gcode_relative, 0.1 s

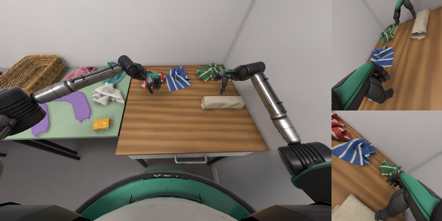R 594 -310 893, 6 1 -100, 100 7 6, 90, tips 15 -5 124, 21 99 125, 4 99 125, -13 100 122, -27 97 106. L 555 63 899, 0 0 -100, -74 67 0, 26, tips 15 -26 124, 21 -68 125, 4 -68 125, -13 -68 122, -27 -70 109. Base. Head 0 52. Camera 107 0 1346, 56 0 -83, 0 -100 0

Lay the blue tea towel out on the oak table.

T1 G91 G1 X0.0 Y0.0 Z0.0 A0.0 B0.0 C0.0 S89.8
T2 G91 G1 X0.6 Y0.3 Z-0.1 A0.0 B0.2 C0.0 S26.6
M100 (base) 3.9 0.0 0.0
